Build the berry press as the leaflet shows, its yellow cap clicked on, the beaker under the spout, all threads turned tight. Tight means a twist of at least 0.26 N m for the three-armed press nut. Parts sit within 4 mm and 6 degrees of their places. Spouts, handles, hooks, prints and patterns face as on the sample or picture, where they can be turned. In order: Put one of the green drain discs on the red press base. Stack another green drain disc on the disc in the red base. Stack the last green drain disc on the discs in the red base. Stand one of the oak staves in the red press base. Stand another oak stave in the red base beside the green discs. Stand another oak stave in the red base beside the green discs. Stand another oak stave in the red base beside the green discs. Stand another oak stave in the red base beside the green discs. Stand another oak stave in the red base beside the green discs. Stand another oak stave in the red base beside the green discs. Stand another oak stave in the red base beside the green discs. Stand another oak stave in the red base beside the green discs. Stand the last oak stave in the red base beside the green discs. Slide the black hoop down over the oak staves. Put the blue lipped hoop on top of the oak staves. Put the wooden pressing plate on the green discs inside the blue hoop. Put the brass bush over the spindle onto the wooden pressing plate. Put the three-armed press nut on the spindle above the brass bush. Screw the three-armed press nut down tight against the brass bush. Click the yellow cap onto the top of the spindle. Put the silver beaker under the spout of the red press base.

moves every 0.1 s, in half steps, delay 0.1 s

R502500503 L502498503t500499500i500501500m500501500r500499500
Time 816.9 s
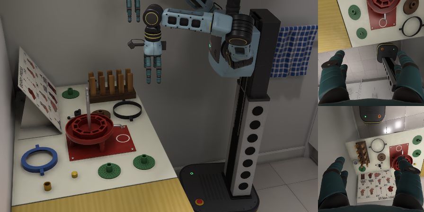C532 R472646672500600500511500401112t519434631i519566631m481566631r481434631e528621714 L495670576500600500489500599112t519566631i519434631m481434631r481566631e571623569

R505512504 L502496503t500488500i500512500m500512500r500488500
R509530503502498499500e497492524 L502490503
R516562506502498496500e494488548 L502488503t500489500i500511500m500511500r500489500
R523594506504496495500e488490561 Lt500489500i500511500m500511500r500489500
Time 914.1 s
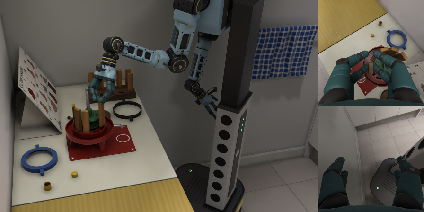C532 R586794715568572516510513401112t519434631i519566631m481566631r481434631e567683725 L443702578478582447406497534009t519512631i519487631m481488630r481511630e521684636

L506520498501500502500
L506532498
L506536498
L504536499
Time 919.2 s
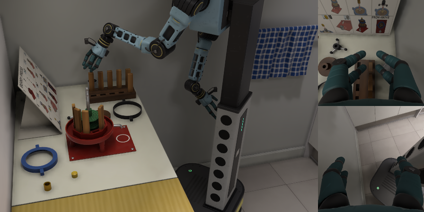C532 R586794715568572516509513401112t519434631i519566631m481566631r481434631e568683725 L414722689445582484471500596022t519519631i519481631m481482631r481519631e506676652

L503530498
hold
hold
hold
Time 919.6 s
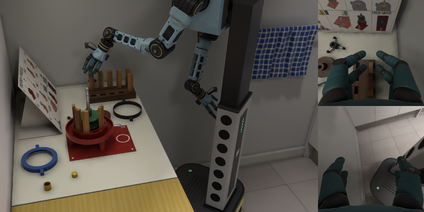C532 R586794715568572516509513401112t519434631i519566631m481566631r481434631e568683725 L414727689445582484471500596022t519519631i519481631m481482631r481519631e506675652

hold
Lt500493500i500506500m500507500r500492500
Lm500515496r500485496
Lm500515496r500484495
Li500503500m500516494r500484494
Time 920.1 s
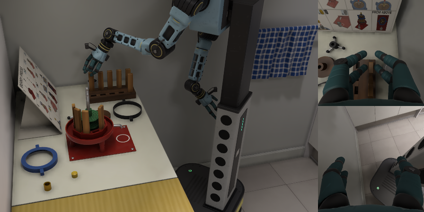C532 R586794715568572516509513401112t519434631i519566631m481566631r481434631e568683725 L414727688445582484471500596016t519516631i519483631m481484631r481515631e506676652

Lm500517492r500483492
hold
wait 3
L503480501
L503460501
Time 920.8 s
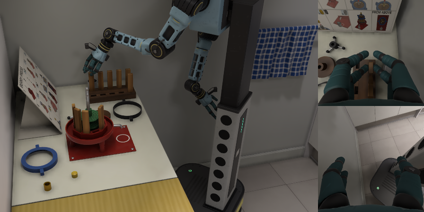C532 R586794715568572516509513401112t519434631i519566631m481566631r481434631e568683725 L414727688445582484471500596009t519512631i519488631m481489630r481511630e506676652

L502432499
L499410496
L489396483
L473394468e473490496
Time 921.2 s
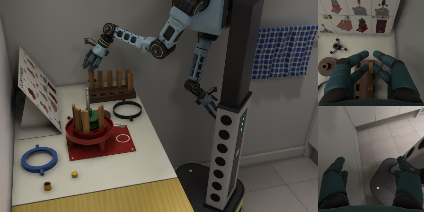C532 R586794715568572516509513401112t519434631i519566631m481566631r481434631e568683725 L414719688445582484472500596009t519512631i519488631m481489630r481511630e506676652

L451412442500496500500e457486486
L430434419
L417450404500494500500
L412460396500494500500
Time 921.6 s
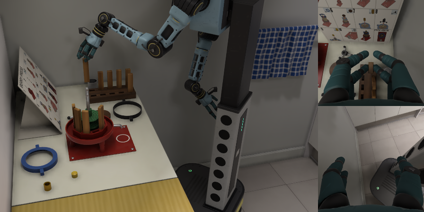C532 R587794715568572516510513401112t519434631i519566631m481566631r481434631e568682724 L408704682445582483471500596009t519512631i519488631m481489630r481511630e502674651

L409460395500494500500
L411460394499494503500
L412458396499494503500
L416456395501492502500
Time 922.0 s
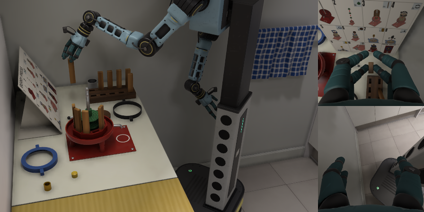C532 R586794715568572516510513401112t519434631i519566631m481566631r481434631e568682724 L393698666446582482468500595009t519512631i519488631m481489630r481511630e492670646

L430446393501492502500
L446434389501492502500e448464456
Re499500506 L459424387501492502500e456468453
L468418386498492501500
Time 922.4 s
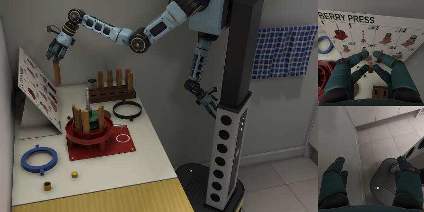C532 R586794715568572516510513401112t519434631i519566631m481566631r481434631e568682724 L381692651446582480464499593009t519512631i519488631m481489630r481511630e482664641

L474416387498492501500
L483418386500492500500
L511426388501492502500
L543438389501492502500
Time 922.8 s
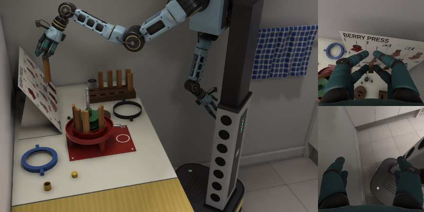C532 R586794715568572516509513401112t519434631i519566631m481566631r481434631e568682724 L375679631447582478460499592009t519512631i519488631m481489630r481511630e476659634

L572450393501490502500
L588456394500490500500
L596460396500490500500
L596462396499490498500e536534449
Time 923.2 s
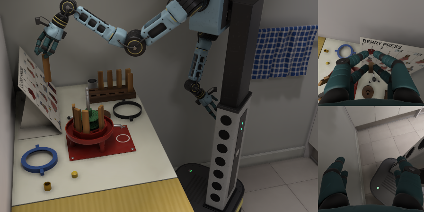C532 R586794715568572516509513401112t519434631i519566631m481566631r481434631e568683724 L381671616447582477457497590009t519512631i519488631m481489630r481511630e478663627

L596464396499490498500e534528447
L596464396499490498500
L597462397500490500500
L600464398500490500500
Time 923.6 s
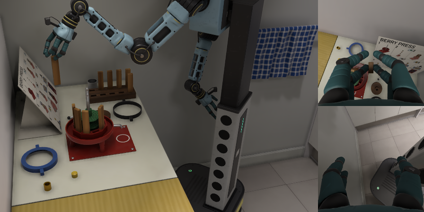C532 R586794715568572516510513401112t519434631i519566631m481566631r481434631e568682724 L395665599448582474452497588008t519512631i519488631m481489630r481511630e484668619

L609472408
L618484422499492498500
L627496435499492498500e556534476
L631506444499492498500e565538482
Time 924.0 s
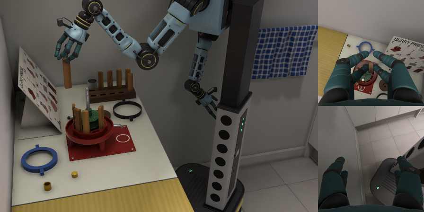C532 R586794715568572516510513401112t519434631i519566631m481566631r481434631e568682724 L412659581449581472448496586008t519512631i519488631m481489630r481511630e489671613

L622530455e576542494
L604556465501494497500e586544512
L572590478
L543616488
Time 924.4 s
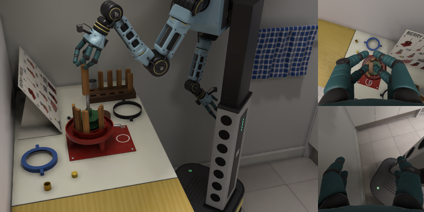C532 R586794715568572516509513401112t519434631i519566631m481566631r481434631e567683725 L429662574449581471446497584008t519512631i519488631m481489630r481511630e501678612

L523634494
L513640498
L509636499e578518539
L507626500e567512531
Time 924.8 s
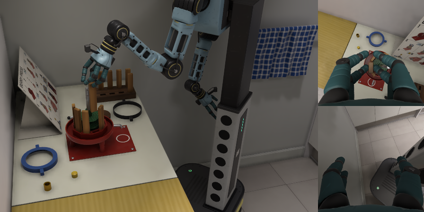C532 R586794715568572516510513401112t519434631i519566631m481566631r481434631e568682724 L435682571451582470445497583008t519512631i519488631m481489630r481511630e515683619

L507600503
L505572504
L504540502
hold
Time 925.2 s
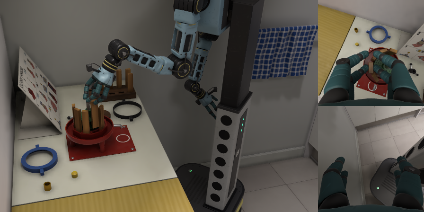C532 R586794715568572516510513401112t519434631i519566631m481566631r481434631e568682724 L436699571451582470444497583008t519512631i519488631m481489630r481511630e523685623

hold
hold
hold
L504508502
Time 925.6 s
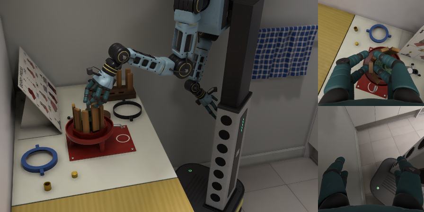C532 R586794715568572516510513401112t519434631i519566631m481566631r481434631e568682724 L436702571451582470444497583008t519512631i519488631m481489630r481511630e524685624

L505518504501500502500
L503530505
L503534505
L502536503
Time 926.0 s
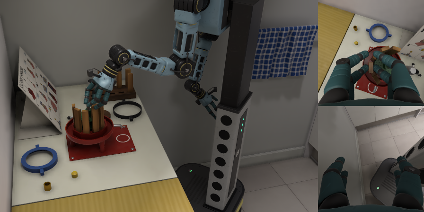C532 R586794715568572516510513401112t519434631i519566631m481566631r481434631e568682724 L436704571451582470444497583008t519512631i519488631m481489630r481511630e525685625

L504532502
L504522502
hold
hold
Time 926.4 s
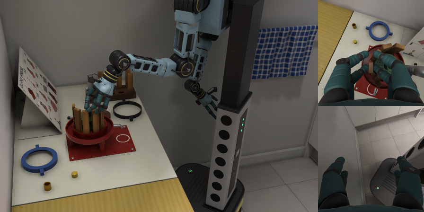C532 R586794715568572516510513401112t519434631i519566631m481566631r481434631e568682724 L436709572451582471444496583008t519512631i519488631m481489630r481511630e527685626

hold
Lm500513494r500487494
L502496499m500504498r500496498
L503480498t500501500i500499500m500499500r500501500
L505460497t500504500i500496500m500497500r500503500
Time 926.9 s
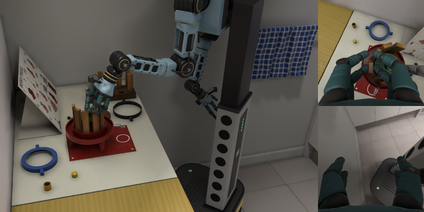C532 R586794715568572516510513401112t519434631i519566631m481566631r481434631e568682724 L436710572451582471444496583009t519512631i519488631m481488630r481512630e527685626

L511430498t500506500i500494500m500495500r500505500
L513408508t500506500m500493500r500506500e484500484
L509398538498504501500m500496501r500504501
L501404572498506501500t500501500
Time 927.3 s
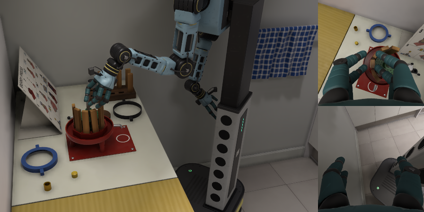C532 R586794715568572516510513401112t519434631i519566631m481566631r481434631e568682724 L437702571450582471444496583018t519518631i519483631m481483630r481516631e525685625

L493430607500508500500i500499500r500501500
L489458629500508500500
L486490640500510500500e517498554
L484512644500510500500e529498550
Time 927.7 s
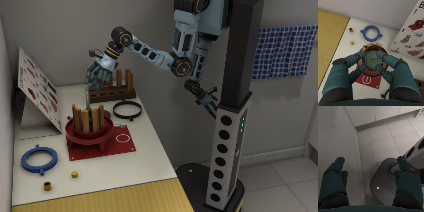C532 R586794715568572516510513401112t519434631i519566631m481566631r481434631e568682724 L436689587449581472448497585021t519519631i519481631m481481631r481519631e524685628

L486528643500510500500e537498526
L486536643500510500500e536498517
L486540640500510500500e530500499
L486542640500512500500e521500505
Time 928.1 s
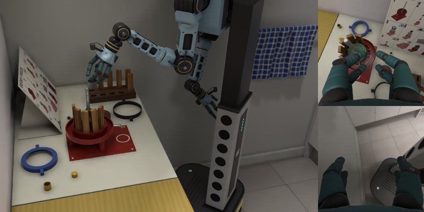C532 R586794715568572516510513401112t519434631i519566631m481566631r481434631e568683724 L434693610448581474452498588021t519519631i519481631m481481631r481519631e529685634

L486542640500512500500e509500499
L486544640500512500500e499500503
L489544640500510500500e492498513
L488544639502510499500e486496522
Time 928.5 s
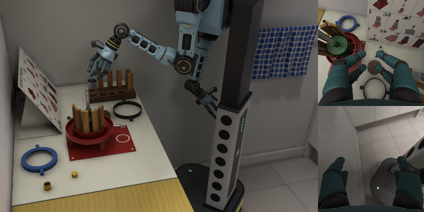C532 R586794715568572516509513401112t519434631i519566631m481566631r481434631e567683725 L432699629447581476456499590021t519519631i519481631m481481631r481519631e531685634

L486542640502510499500e475496517
L486542640502512499500e467494520
L488542639500512500500e467492530
L486542640500512500500e458492531
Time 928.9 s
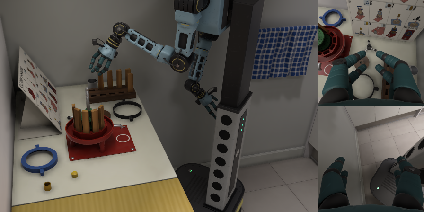C532 R586794715568572516510513401112t519434631i519566631m481566631r481434631e568682724 L429707654446581478462499592021t519519631i519481631m481481631r481519631e528684637

L486542640500512500500e449488532
L485542638500510500500e444484536
L488540632502510499500e439482532
L489536622502510499500e442478535
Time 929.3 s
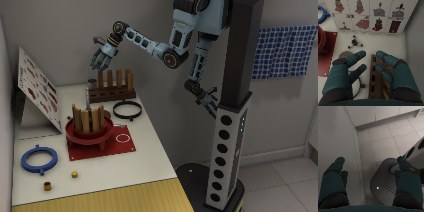C532 R586794715568572516510513401112t519434631i519566631m481566631r481434631e568682724 L427714676445581480467500594021t519519631i519481631m481481631r481519631e521682643

L492528595e448480526
L493520568502506499500
L497512538
hold
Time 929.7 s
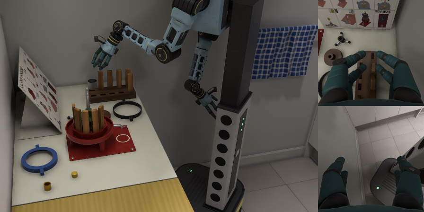C532 R586794715568572516509513401112t519434631i519566631m481566631r481434631e568682724 L426718691445582482470500595021t519519631i519481631m481481631r481519631e512679648

hold
hold
hold
hold
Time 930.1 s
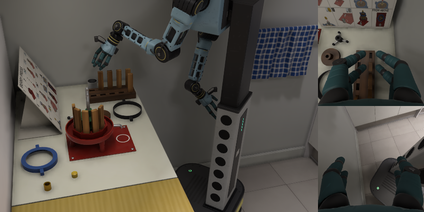C532 R587794715568572516510513401112t519434631i519566631m481566631r481434631e568682724 L426719692445582483471500596021t519519631i519481631m481481631r481519631e511679649

hold
hold
L501498497
hold
hold
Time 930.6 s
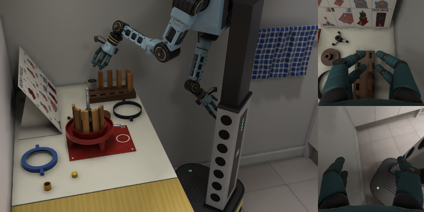C532 R586794715568572516510513401112t519434631i519566631m481566631r481434631e568682724 L425719692445582483471500596021t519519631i519481631m481481631r481519631e511679649

L502510499
L502520499
L502532499
L502538499
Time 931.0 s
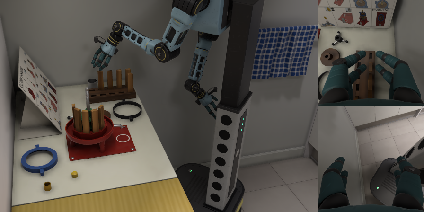C532 R586794715568572516510513401112t519434631i519566631m481566631r481434631e568682724 L425720692445582484471500596021t519519631i519481631m481481631r481519631e511679649

L502536499
L502528499
L502516499
hold
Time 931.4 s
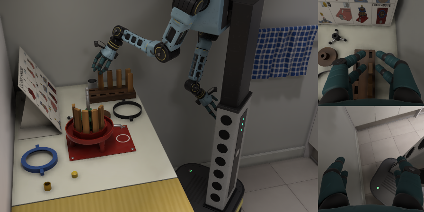C532 R586794715568572516509513401112t519434631i519566631m481566631r481434631e568682724 L425726692445582483471500596021t519519631i519481631m481481631r481519631e511679648

L502502499
hold
hold
hold
Lt500494500i500506500m500515496r500486497
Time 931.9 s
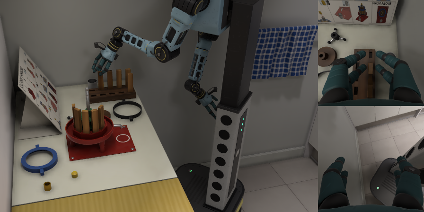C532 R586794715568572516510513401112t519434631i519566631m481566631r481434631e568682724 L425727692445582483471500596021t519519631i519481631m481481631r481519631e511679648

Lm500516495r500485496
Lm500515495r500485496
Lm500516493r500484494
Lm500517492r500484493
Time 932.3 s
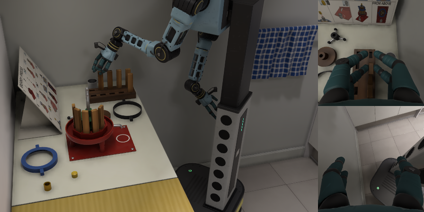C532 R586794715568572516510513401112t519434631i519566631m481566631r481434631e568682724 L425727692445582483471500596011t519513631i519486631m481489630r481512630e511679648

hold
Lr500484492
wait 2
L502480499
L502460499
L502432499
L503414493
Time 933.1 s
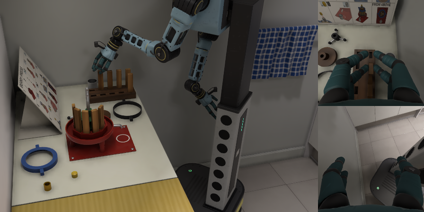C532 R586794715568572516510513401112t519434631i519566631m481566631r481434631e568682724 L425725692445582484471500596009t519513631i519487631m481489630r481512630e511679648

L501406473498498501500e496502491
L498408443497496499500
L497424410497492499500
L496442384499490498500
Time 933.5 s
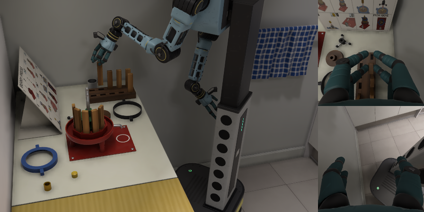C532 R587794715568572516510513401112t519434631i519566631m481566631r481434631e568682724 L425711689445582483471500596009t519513631i519487631m481489630r481512630e511679647

L495456368497488499500
L493460362497486499500e505516441
L492462360497486499500e503512440
L494464359497486499500e500510440
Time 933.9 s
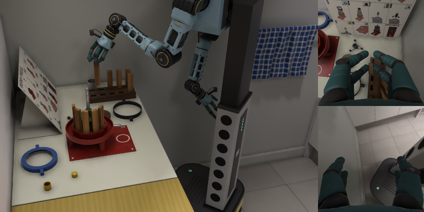C532 R586794715568572516509513401112t519434631i519566631m481566631r481434631e568682724 L424703670446582480465500594009t519513631i519487631m481489630r481512630e513682640

L494464359497486499500e499508442
L495462361497486499500e499506445
L495462361497486499500e496502447
L494462364497486499500e494500448
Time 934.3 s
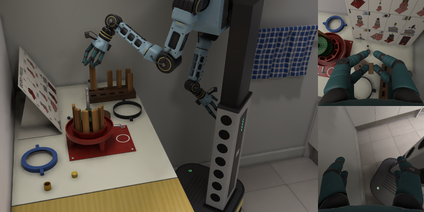C532 R586794715568572516509513401112t519434631i519566631m481566631r481434631e568683724 L422698648448582476459501591009t519513631i519487631m481489630r481512630e513683630

L495464361497486499500
L494462364497486499500
L494462364497488499500
L494466364497488499500e486492451
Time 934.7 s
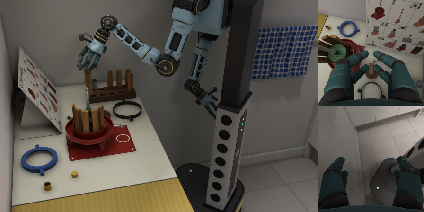C532 R586794715568572516509513401112t519434631i519566631m481566631r481434631e568683724 L421693629450582472453502588009t519513631i519487631m481489630r481512630e512683623

L495482365497488499500e492492450
L496506374497488499500e503494454
L498544402497490499500e519500468
L499572435498492501500e531504481
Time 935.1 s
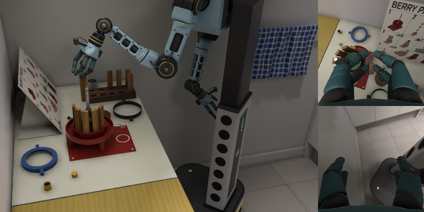C532 R586794715568572516510513401112t519434631i519566631m481566631r481434631e568683724 L419689606453582468447503585009t519513631i519487631m481489630r481512630e510682615

L502576467
L504562488
L504538499
hold
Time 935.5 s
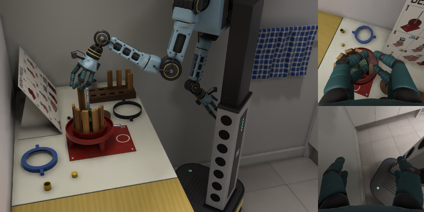C532 R586794715568572516510513401112t519434631i519566631m481566631r481434631e568682724 L418699597454582466444503583009t519513631i519487631m481489630r481512630e515683613

hold
hold
hold
L503498501
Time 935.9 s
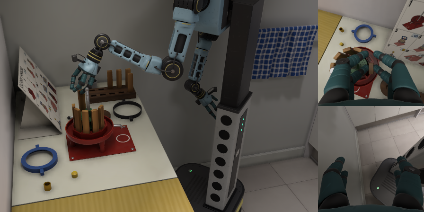C532 R586794715568572516510513401112t519434631i519566631m481566631r481434631e568682724 L418702597454582466444503583009t519513631i519487631m481489630r481512630e516683613

hold
hold
hold
L504496502
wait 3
L506510501
L504520499
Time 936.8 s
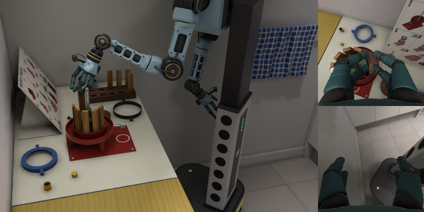C532 R586794715568572516510513401112t519434631i519566631m481566631r481434631e568682724 L418702597454582466444503583009t519513631i519487631m481489630r481512630e516683613

L504532499503500501500
L504536499
L506536501
L506532501501502502500
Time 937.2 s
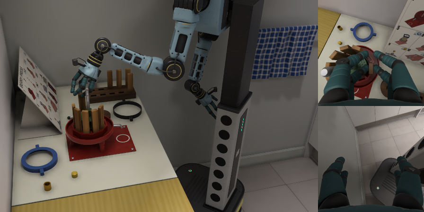C532 R586794715568572516510513401112t519434631i519566631m481566631r481434631e568682724 L418707597454582467444502583009t519513631i519487631m481489630r481512630e517683614

hold
L503510501
L503502501
hold
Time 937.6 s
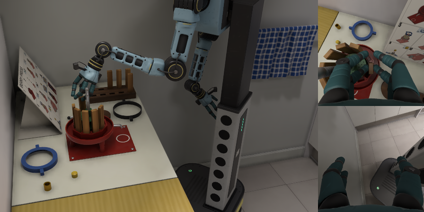C532 R586794715568572516510513401112t519434631i519566631m481566631r481434631e568682724 L419710597453582467445502583009t519513631i519487631m481489630r481512630e519684614

hold
Lm500513495r500488495
L503496501m500504498r500496498
L501482504t500501500i500499500m500499500r500501500
L497460507t500504500i500496500m500497500r500503500
L491426516t500506500i500494500m500495500r500505500e467494498
L492406527e458492499
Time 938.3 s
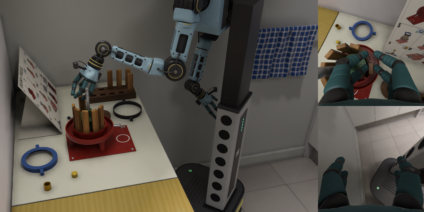C532 R586794715568572516510513401112t519434631i519566631m481566631r481434631e568682724 L418708597453582467445502583012t519514631i519486631m481487630r481514630e518683614

L511418555500502500500t500503500m500498500r500502500e475496510
L533448584500506500500m500498501r500501501e506504523
L554478608502510499500r500501501e534510532
L566498622503512501500m500498501e551514536
